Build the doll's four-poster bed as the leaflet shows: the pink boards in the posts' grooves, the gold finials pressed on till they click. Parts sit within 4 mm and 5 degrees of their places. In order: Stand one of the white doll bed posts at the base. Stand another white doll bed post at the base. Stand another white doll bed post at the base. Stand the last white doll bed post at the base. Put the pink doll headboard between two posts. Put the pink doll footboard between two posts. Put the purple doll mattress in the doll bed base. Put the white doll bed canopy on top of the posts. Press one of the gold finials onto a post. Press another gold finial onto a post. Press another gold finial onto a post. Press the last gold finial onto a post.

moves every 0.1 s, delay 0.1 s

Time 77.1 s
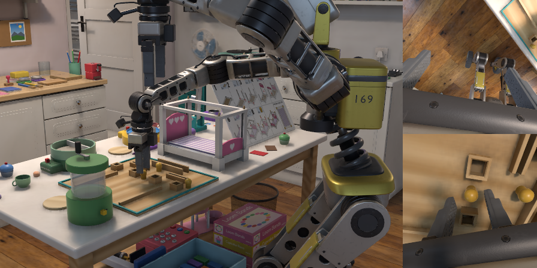C516 R455637627500600500529500596042e512562665 L476546528500600500511500599110e530510485

R500509500
hold
hold
hold
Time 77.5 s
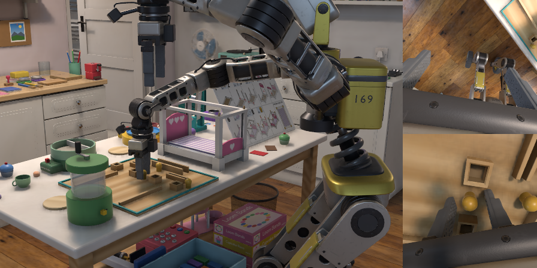C516 R455640627500600500529500596042e512563664 L476546528500600500511500599110e530510485

R500500500500500500460
R500500500500500500460
R500500500500500500475
hold
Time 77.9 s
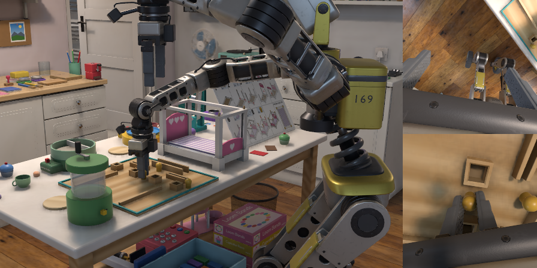C516 R455640627500600500529500596020e512563664 L476546528500600500511500599110e530510485

R500493500
R500481501
R502469507
R506462517
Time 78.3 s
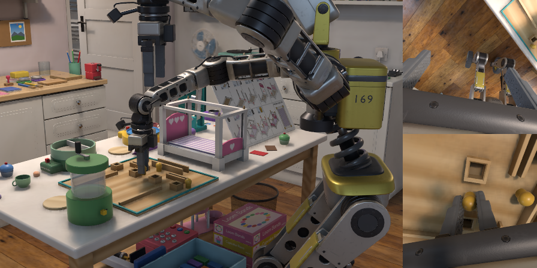C516 R455632628500600500529500596020e512559667 L476546528500600500511500599110e530510485

R510461528
R513465535
R514469539
R515470540e520480532
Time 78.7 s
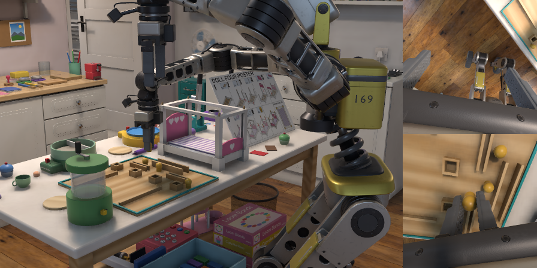C516 R460617642500600500529500596020e519550682 L476546528500600500511500599110e530510485

R515470540
R514470540
R514470540
R514470540
